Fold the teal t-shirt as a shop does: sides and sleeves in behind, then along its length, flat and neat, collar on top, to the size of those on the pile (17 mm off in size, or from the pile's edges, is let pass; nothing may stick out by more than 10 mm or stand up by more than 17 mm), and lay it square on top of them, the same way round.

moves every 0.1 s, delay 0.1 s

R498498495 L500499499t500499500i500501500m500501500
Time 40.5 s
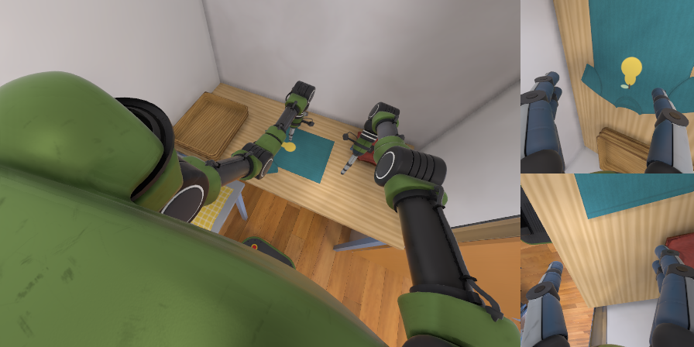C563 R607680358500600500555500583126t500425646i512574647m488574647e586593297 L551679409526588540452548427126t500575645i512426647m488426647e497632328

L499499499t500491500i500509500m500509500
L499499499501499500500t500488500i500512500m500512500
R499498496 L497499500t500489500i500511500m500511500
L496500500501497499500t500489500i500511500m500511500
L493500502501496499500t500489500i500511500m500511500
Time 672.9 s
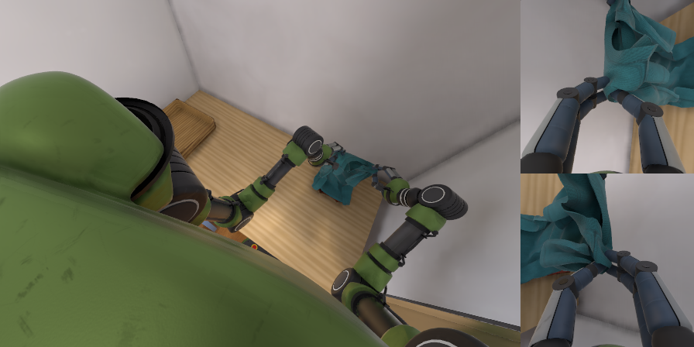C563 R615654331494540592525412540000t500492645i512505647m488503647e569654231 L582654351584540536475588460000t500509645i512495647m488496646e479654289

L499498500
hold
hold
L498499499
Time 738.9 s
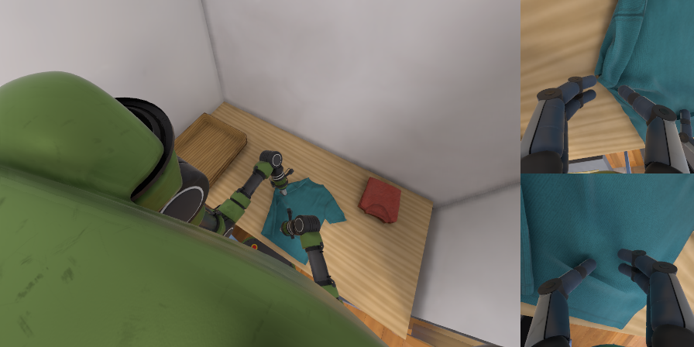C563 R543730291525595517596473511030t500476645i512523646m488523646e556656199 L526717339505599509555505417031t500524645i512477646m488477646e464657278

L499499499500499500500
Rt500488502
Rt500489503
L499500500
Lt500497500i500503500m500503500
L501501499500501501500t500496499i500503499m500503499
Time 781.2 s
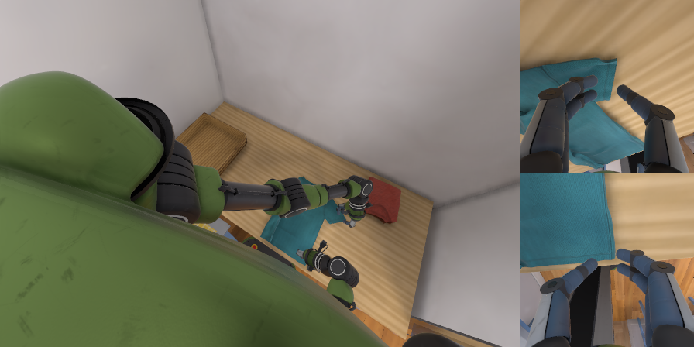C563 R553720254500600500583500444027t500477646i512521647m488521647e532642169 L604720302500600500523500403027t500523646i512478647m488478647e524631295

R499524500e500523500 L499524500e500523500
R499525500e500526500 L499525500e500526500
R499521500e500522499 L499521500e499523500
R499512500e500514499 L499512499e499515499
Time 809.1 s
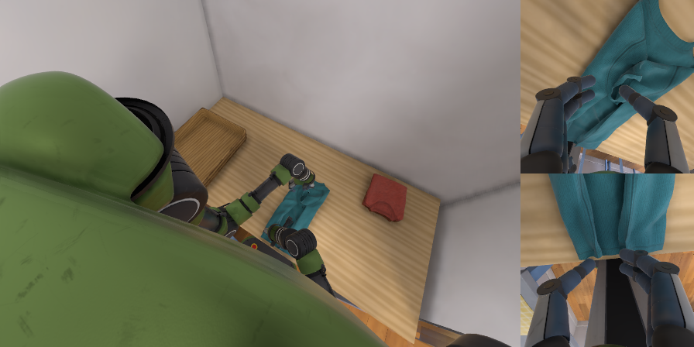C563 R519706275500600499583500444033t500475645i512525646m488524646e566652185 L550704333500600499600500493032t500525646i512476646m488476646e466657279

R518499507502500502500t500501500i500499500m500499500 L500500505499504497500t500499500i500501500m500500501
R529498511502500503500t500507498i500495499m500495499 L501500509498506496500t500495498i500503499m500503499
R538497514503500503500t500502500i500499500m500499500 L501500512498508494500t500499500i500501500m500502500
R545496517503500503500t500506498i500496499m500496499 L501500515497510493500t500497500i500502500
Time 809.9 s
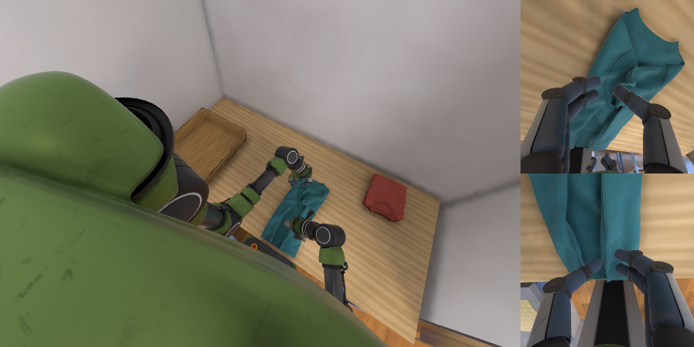C563 R541704283492600505583509444020t500482644i512519647m488519646e551652185 L551705340511599493597488477018t500517644i512483646m488482646e470656284

R545499527504500504500 L502502514497510493500
R541501532504500505500 L503502512498509494500
R538503536504500505500 L504503510498508494500
R535505540504500506500 L504504509498507494500
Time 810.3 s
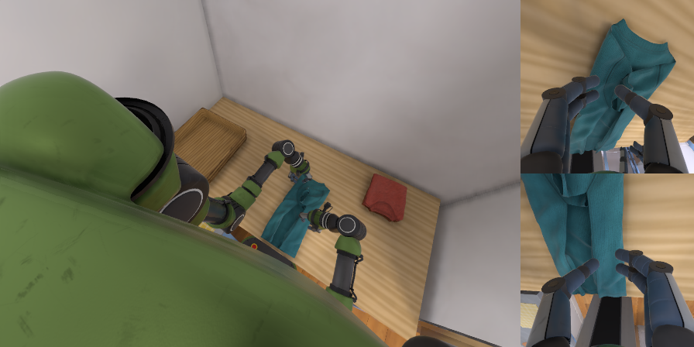C563 R557704293486599510582517445022t500480645i512519647m488519647e547655197 L552706345519597488591478466021t500520645i512481647m488481646e473655290

R534505542504500506500 L504504508498506494500
R532506543504500506500 L505504508499506494500
R532506543505500506500 L505504508499506494500
R532506543505500506500 L505505508499507494500
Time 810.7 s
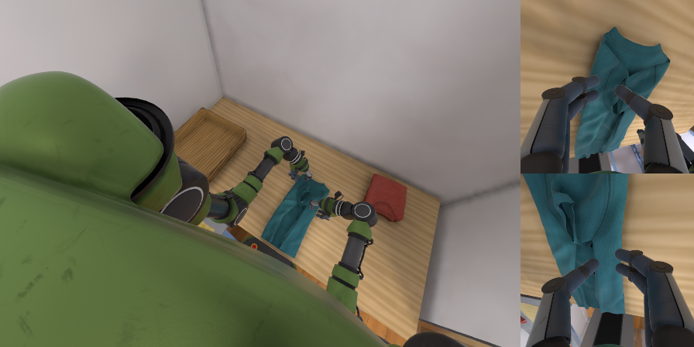C563 R570706309477596515580527446022t500480645i512519647m488519647e556657218 L555707349525595484586470459021t500520645i512481647m488481646e476654295

R532505542505500506500 L504504508499507494500
R531505541504500506500 L504504508499506494500
R529505538504500505500 L504504508499506494500
R524504532504500504500 L503503506499505495500
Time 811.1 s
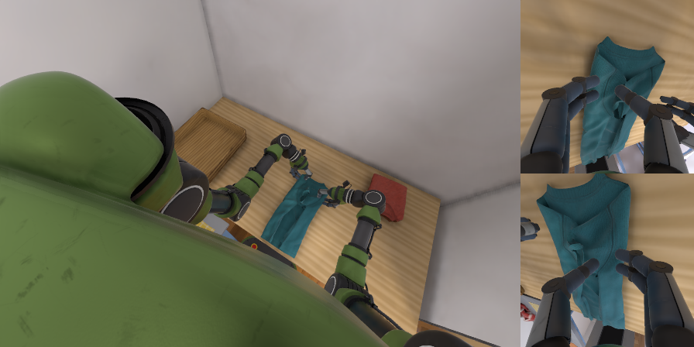C563 R581709324470593519578536448022t500480645i512519647m488519647e566654233 L556709352531593480580463452021t500520645i512481647m488481646e478652300

R518502525503501503500 L503502505499504496500
R511501516502501502500
R506501509 L500501501
R502505503 L500504499500501500500
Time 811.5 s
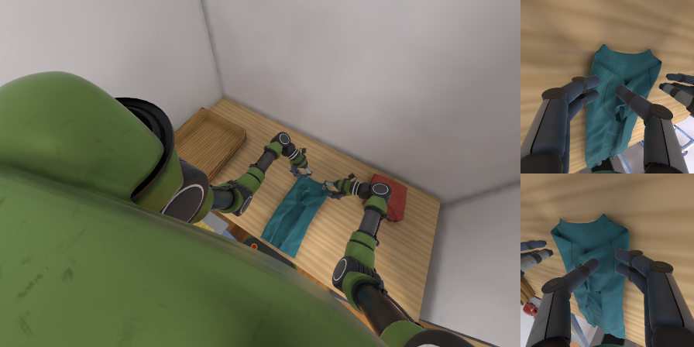C563 R587710332466591523576540449022t500480645i512519647m488519647e571652239 L557710353534591478576459449021t500520645i512481647m488481646e479651302

R500509501 L500509499
R498513501 L502513498
R497515501 L503515497
R494514503 L505514496
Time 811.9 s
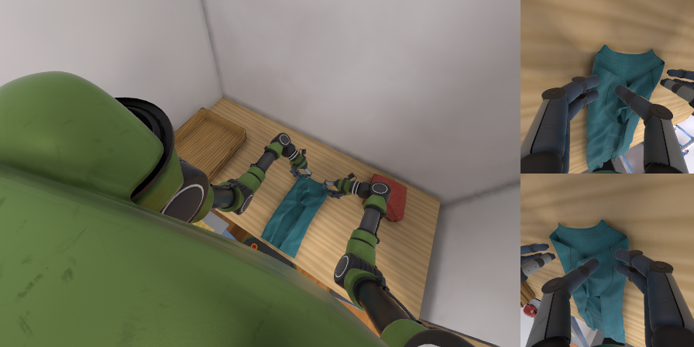C563 R587712333466591523576541449022t500480645i512519647m488519647e572651241 L558713353534591477576459449021t500520645i512481647m488481646e480651303

R492512504 L506512495
R493508504 L505508495
R495504502 L503504496
hold
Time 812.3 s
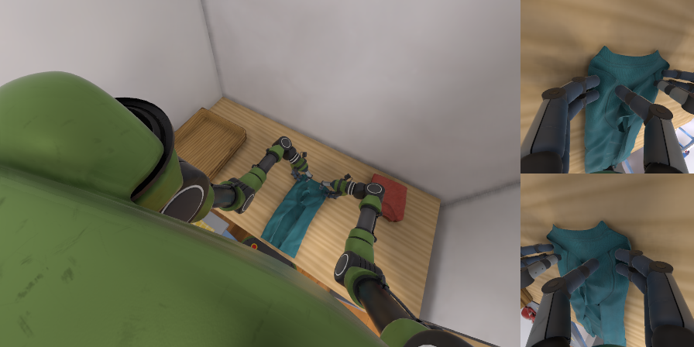C563 R585717335466591523576541449022t500480645i512519647m488519647e572651243 L560717352534591477576459449021t500520645i512481647m488481646e481650304

R499499500 L500499499
R499492499 L500492499
R498484497 L498485498
R495481487 L489481491
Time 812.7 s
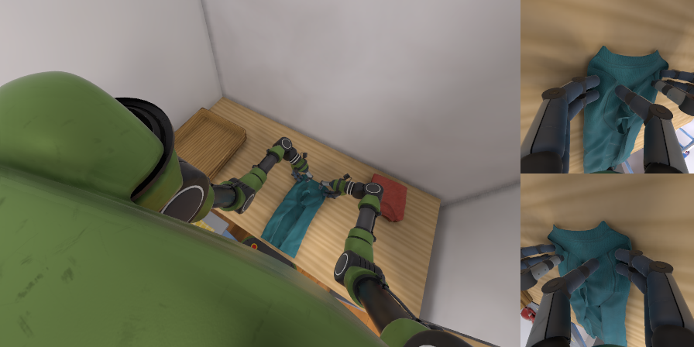C563 R585717335466591523576541449022t500480645i512519647m488519647e572651243 L560717351534591477576459449021t500520645i512481647m488481646e481651304

R490483475 L479482483
R487491466 L472491476
R486500466 L473500474
R489509476 L483509480
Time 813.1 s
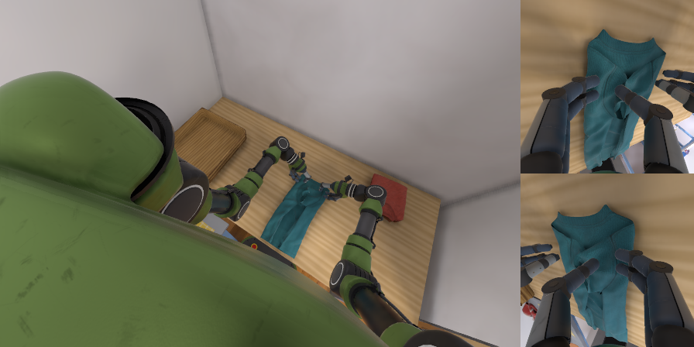C563 R582711329467591523576541449022t500480645i512519647m488519647e567654235 L554711347534591478576460449021t500520645i512481647m488481646e476653297

R492514490 L494514489
R493514501 L503514495
R492512505 L506512496
R493508505 L506508496
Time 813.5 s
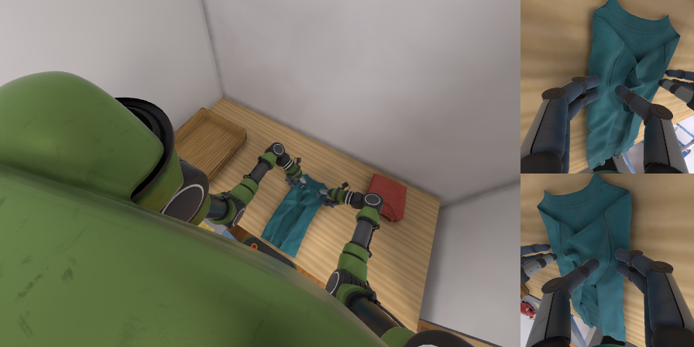C563 R579715324467591523576541449022t500480645i512519647m488519647e565655231 L551715343534591477576459449021t500520645i512481647m488481646e473655293

R494504502 L503504496
L501501497
R498499499 L500499498
R500492500 L500492499
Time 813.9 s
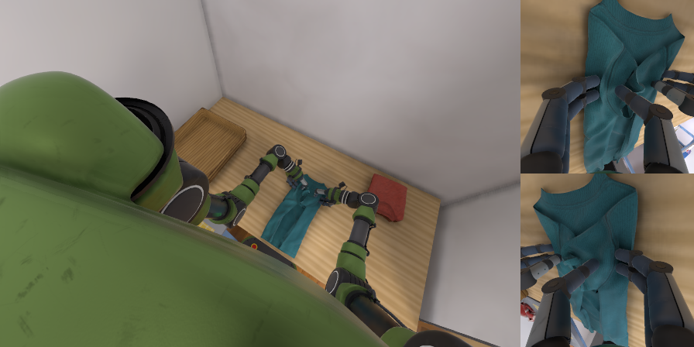C563 R577718325466591523576541449022t500480645i512519647m488519647e564655231 L552718341534591477576459449021t500520645i512481647m488481646e473655293

R499485498 L498485498
R494481488 L487481491
R487483475 L476483483
R483491466 L469491476
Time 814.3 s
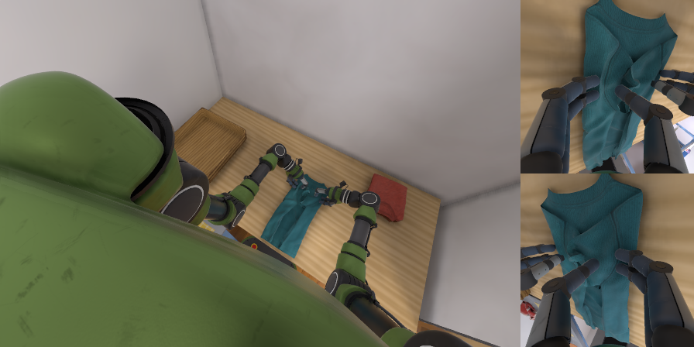C563 R576714324467591523576541449022t500480645i512519647m488519647e563655229 L551714340534591477576460449021t500520645i512481647m488481646e472655291

R483500465 L471500473
R487509475 L481508480
R492514489 L494513488
R494515500 L504514494
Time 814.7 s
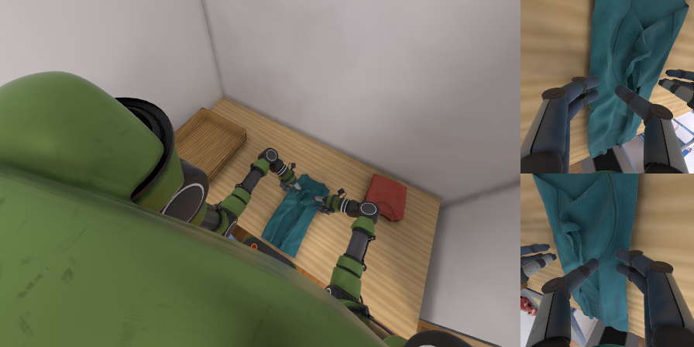C563 R571713314467591523576541449022t500480645i512519647m488519647e558657220 L542713333534591478576459449021t500520645i512481647m488481646e466657282

R493512505 L508513495
R493508504 L507509495
R495504502 L504505495
R497501500
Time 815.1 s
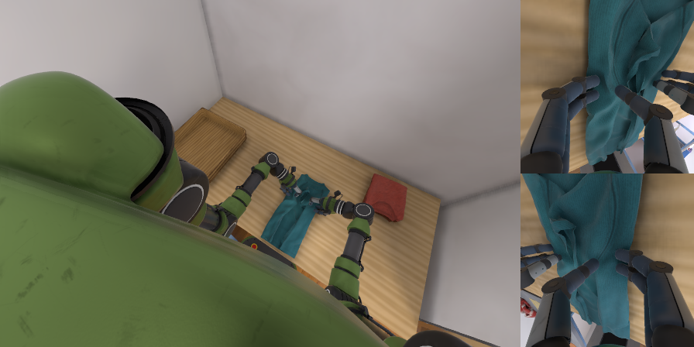C563 R569717314466591523576541449022t500480645i512519647m488519647e557657219 L544717331533591477576459449021t500520645i512481647m488481646e465657281

R499499500 L500498498
R499492500 L500492499
R499485498 L498485499
R493481487 L488481492
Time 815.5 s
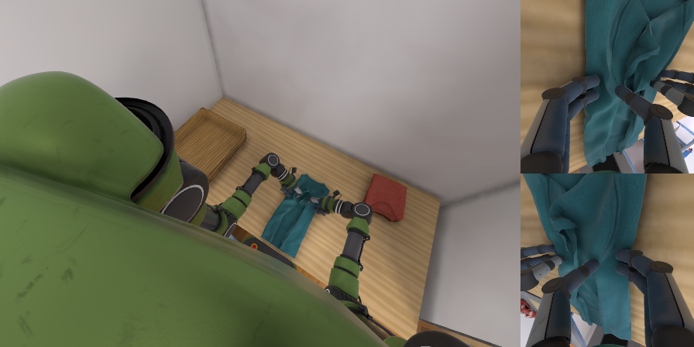C563 R568717314467591523576541449022t500480645i512519647m488519647e557657220 L544717330534591477576459449021t500520645i512481647m488481646e466657281

R488483475 L477483483
R483491466 L470491475
R484500465 L471500472
R487509476 L482508479
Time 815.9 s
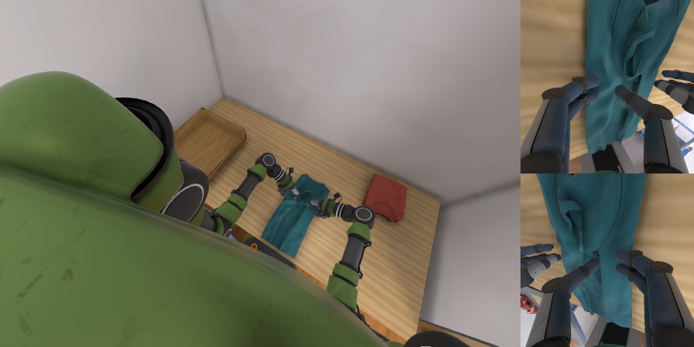C563 R565712308467591523576540449022t500480645i512519647m488519647e553657212 L538712326534591478576460449021t500520645i512481647m488481646e461657274

R492514489 L494513489
R494514500 L503515495
R494513504 L507513496
R494508504 L506509495
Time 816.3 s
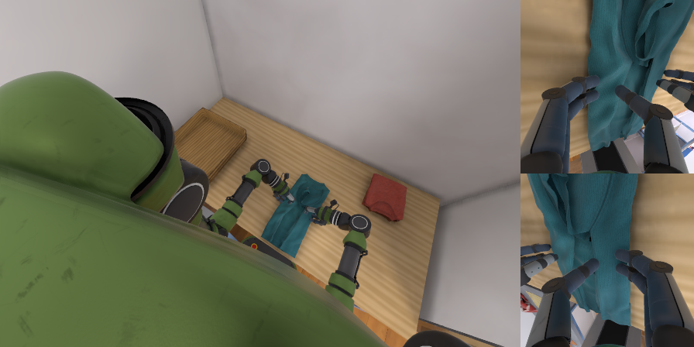C563 R562715303467591523576541449022t500480645i512519647m488519647e550657208 L535715321534591477576459449021t500520645i512481647m488481646e459657270

R495504502 L504504496
R497501500
R498499499 L500499498
R500492500 L500492499
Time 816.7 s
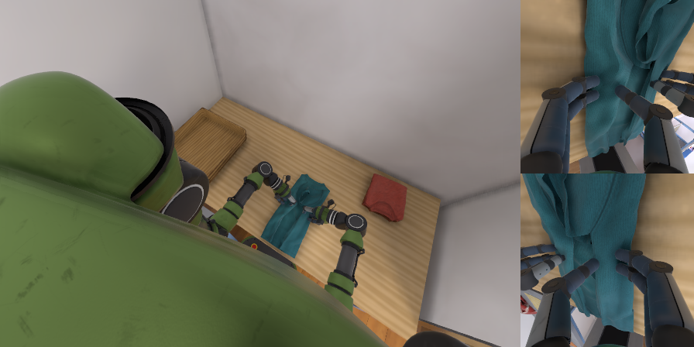C563 R560718303467591523576541449022t500480645i512519647m488519647e550657208 L536718319534591477576460449021t500520645i512481647m488481646e458657270

R500486500 L500486499
R500486500 L500486499
hold
hold
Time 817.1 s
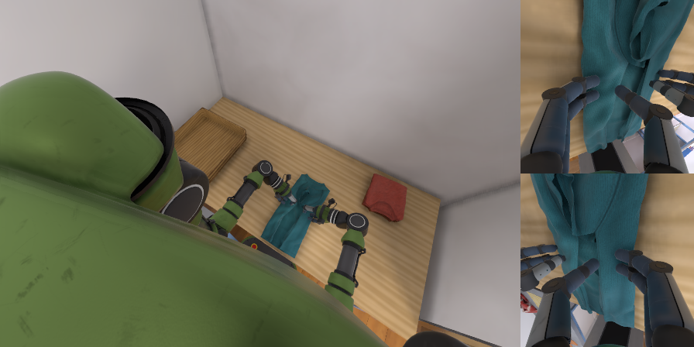C563 R560714304467591523576541449022t500480645i512519647m488519647e550657207 L536714319534591477576460449021t500520645i512481647m488481646e458657269

hold
hold
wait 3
R500499498
hold
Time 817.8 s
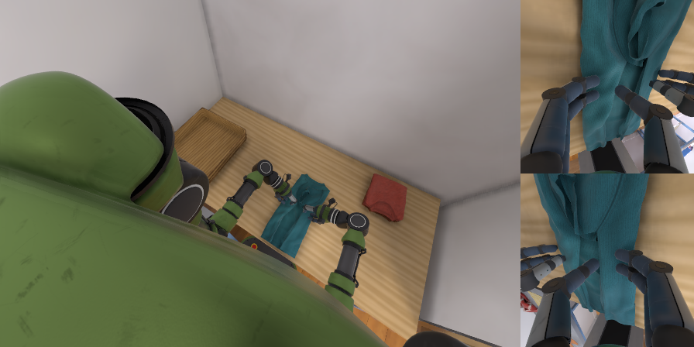C563 R560714304466591523576541449022t500480645i512519647m488519647e550657208 L536714319534591477576459449021t500520645i512481647m488481646e458657269

hold
hold
R495495486500499500500 L488494491
R490492472 L477490481500499499500
R486494461 L469493473
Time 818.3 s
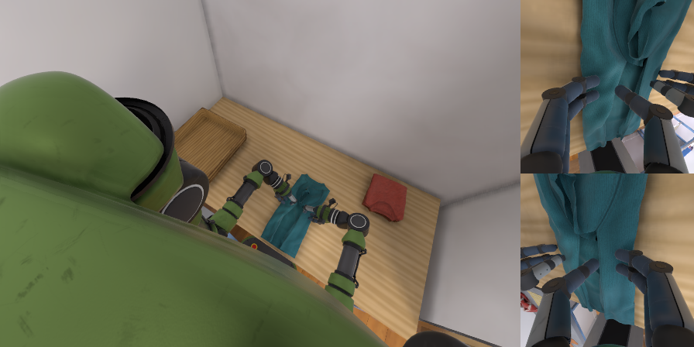C563 R560713302466591523576541449022t500480645i512519647m488519647e549657207 L535713319534591477576459449021t500520645i512481647m488481646e457657268

R485501461 L470501471
R489509473 L480509479
R494514488 L491514489
R496514499 L501514496
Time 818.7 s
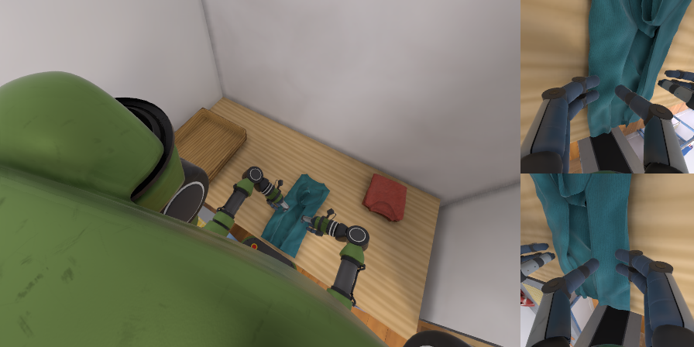C563 R556713291466591523576541450022t500480645i512519647m488519647e543655197 L526713311535591478576459450021t500520645i512481647m488481646e452655258

R495510504 L506511497
R494506504 L507506496
R493503504 L507502495
R493501503 L506501495
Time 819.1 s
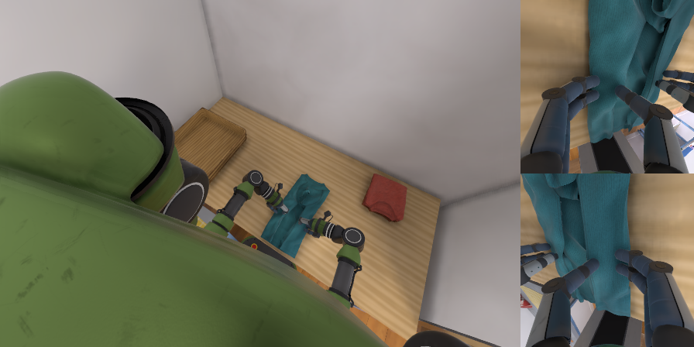C563 R553717290466591522576541450022t500480645i512519647m488519647e543655196 L527717308534591477576459450021t500520645i512481647m488481646e451655257

R494501503 L505501495
L504502496
R498502501 L502502498
hold
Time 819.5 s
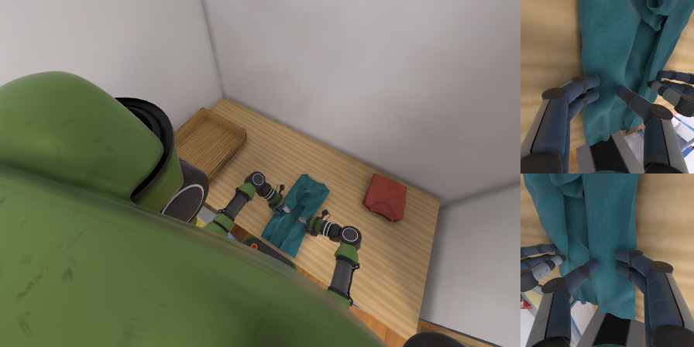C563 R552718292466591523576541450022t500480645i512519647m488519647e544655197 L529717307534591478576459449021t500520645i512481647m488481646e451655258

R499499499 L500499500
R500491499 L499491500
R499483496 L497483498
R497480484 L486480490
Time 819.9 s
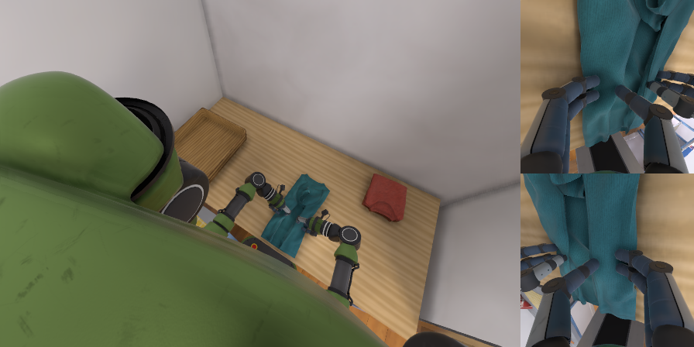C563 R552717292466591523576541450022t500480645i512519647m488519647e544655196 L529717307535591478576459450021t500520645i512481647m488481646e451655258

R494484469 L474484482
R490493459 L467493474
R487501459 L468501472
R489509472 L479510478
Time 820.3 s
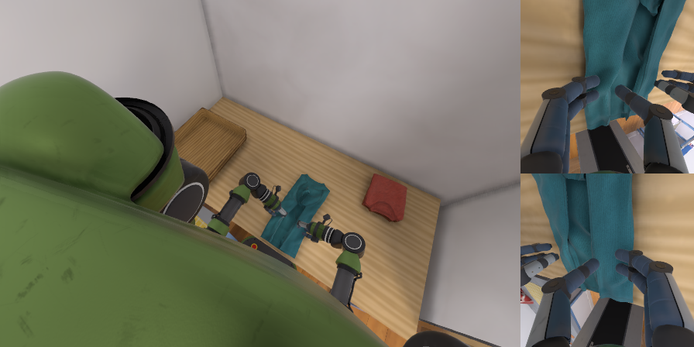C563 R550712284466591523576541450022t500480645i512519647m488519647e539652189 L522712302535591478576459450021t500520645i512481647m488481646e448652250

R493514487 L491514488
R495514499 L501514494
R494511505 L506510497
R492506506 L508506496
